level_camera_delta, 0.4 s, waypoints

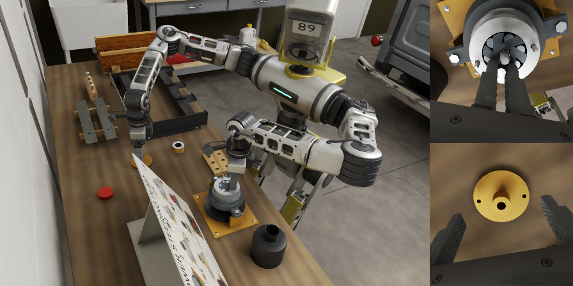R -213 772 898, 0 100 0, -11 0 99, 89. L 97 706 695, 0 100 -1, 10 1 99, 10. Base. Camera 828, 4 63 78, 100 -6 0

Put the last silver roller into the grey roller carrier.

R500506500500551500453 L500500500501501500498 B499500500
